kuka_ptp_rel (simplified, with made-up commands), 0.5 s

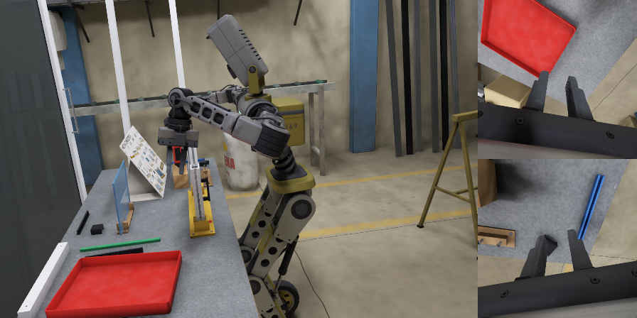R joints 79 89 -88 82 -93 81 -32, 358 -589 877, 1 -7 -100, 43 -90 7, 30. L joints 119 84 -92 117 92 -106 132, 363 402 1063, 21 13 -97, -96 -16 -23, 26. Torso joints 377. Base. Camera 282 1525 1436, -9 -95 -31, -99 12 -8

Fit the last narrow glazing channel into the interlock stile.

R: PTP_REL {A1 -4.40, A2 -9.74, A3 -9.22, A4 -27.67, A5 13.42, A6 -10.14, A7 -1.16}
L: PTP_REL {A1 -4.28, A2 0.06, A3 3.91, A4 0.35, A5 -0.87, A6 -0.13, A7 0.12}
SET_torso({t1 3.3})
